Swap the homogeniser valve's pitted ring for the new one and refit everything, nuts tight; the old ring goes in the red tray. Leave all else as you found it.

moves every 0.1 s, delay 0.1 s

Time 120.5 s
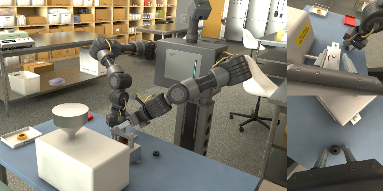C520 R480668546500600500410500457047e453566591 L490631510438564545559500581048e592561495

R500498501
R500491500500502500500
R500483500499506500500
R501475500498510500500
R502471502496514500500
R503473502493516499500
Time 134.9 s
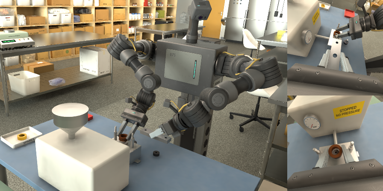C520 R489645511457563436417500556041e479558576 L520628488438564545559500581032e619561490

R518491539e524477496
R503496546500498501500e513478501
R484501546500497501500e491486508
R467505544500496500500e468495516
R460507541500495500500e455500522
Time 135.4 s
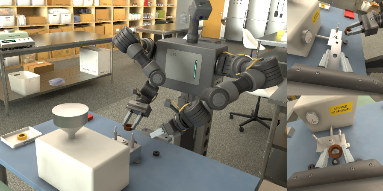C520 R492642528458563434415500553041e483551576 L521628488438564545559500581032e619561490

R457507539500495500500e446504529
R460507538500495500500e435512540
R462506537500496500500e426520553
R463507536501496500500e421527570
R465506533500496500500e422535591
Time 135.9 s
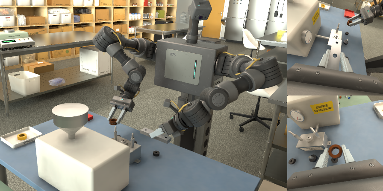C520 R472646547464563431411500546041e455555592 L520628488438564545559500581032e619561490

R467506532500495500500e426547609
R468504531499495500500e441556623
R466503532499495500500e460556628
R464503534499495500500
R462503535499495500500
